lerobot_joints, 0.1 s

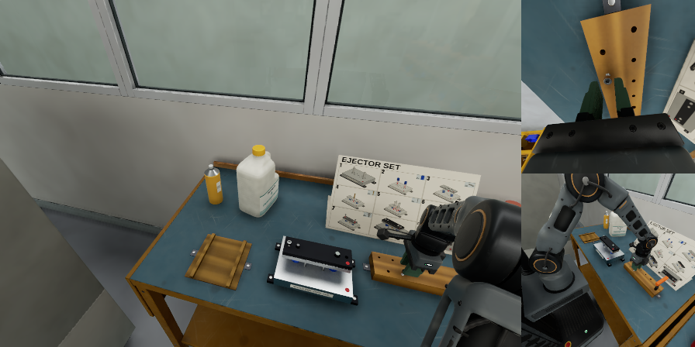R joints 24 27 106 0 47 71, 466 -179 78, -1 0 -100, 100 -9 -1, 22. Torso joints 424. Base. Camera 26 181 687, 79 14 -59, 17 -99 0
{"j1.pos": 23.9, "j2.pos": 27.1, "j3.pos": 106.1, "j4.pos": 0.1, "j5.pos": 47.1, "j6.pos": 71.0, "grip.pos": 24, "t1.pos": 424.1, "forward.pos": 0.0, "left.pos": 0.0, "turn_left.pos": 0.0}

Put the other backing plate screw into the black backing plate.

{"j1.pos": 24.0, "j2.pos": 29.1, "j3.pos": 106.5, "j4.pos": -0.1, "j5.pos": 44.5, "j6.pos": 71.0, "grip.pos": 24, "t1.pos": 424.2, "forward.pos": 0.0, "left.pos": 0.0, "turn_left.pos": 0.0}
